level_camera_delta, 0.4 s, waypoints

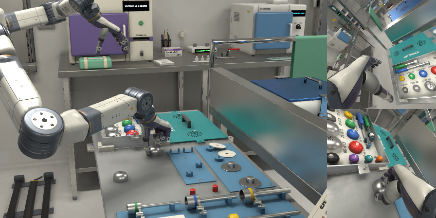R -36 509 1226, 0 100 0, 53 0 85, 26, tips 15 18 124, 15 74 125, 6 44 68, -10 40 61, -21 40 55. L -203 233 1551, 0 100 0, -88 0 -47, 96, tips 15 12 123, 21 -106 124, 4 -106 125, -13 -107 122, -28 -104 102. Base. Camera 526, 0 29 96, 100 1 0

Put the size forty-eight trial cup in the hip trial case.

R484444523500500500485t501512498i501488498m500500496r500501496l500501497 L500500500
